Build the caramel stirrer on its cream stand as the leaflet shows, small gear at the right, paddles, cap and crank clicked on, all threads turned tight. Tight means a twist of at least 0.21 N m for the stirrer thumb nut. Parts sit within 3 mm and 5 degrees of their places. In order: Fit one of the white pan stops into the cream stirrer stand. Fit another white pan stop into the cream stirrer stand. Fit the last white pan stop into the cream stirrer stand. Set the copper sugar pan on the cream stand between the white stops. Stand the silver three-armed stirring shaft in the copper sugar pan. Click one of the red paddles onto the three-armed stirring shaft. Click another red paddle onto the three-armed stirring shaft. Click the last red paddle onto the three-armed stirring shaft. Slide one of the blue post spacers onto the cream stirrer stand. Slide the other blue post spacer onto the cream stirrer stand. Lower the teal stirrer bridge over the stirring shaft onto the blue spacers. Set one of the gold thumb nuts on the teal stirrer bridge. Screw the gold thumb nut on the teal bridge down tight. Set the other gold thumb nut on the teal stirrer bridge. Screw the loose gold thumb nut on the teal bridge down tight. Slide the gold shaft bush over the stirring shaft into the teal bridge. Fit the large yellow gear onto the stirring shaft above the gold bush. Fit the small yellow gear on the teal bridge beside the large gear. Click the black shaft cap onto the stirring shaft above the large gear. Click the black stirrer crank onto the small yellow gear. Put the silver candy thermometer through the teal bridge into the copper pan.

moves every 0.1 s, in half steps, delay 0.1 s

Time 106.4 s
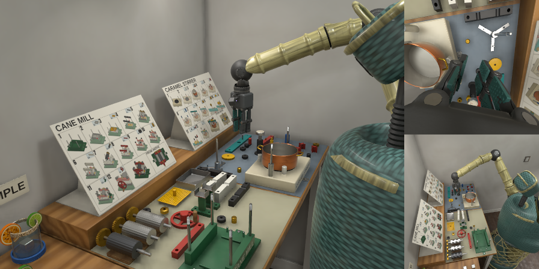C520 R534611580501600499435501576028e643516548

R421506506501468502500e435526519
R432510505501474502500e442524515
R447514503501486502500e453520510
R461516503
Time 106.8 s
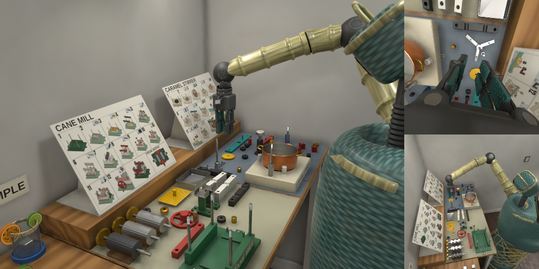C520 R519613581500600500422501563028e630521552

R479510500
R493504499
hold
hold
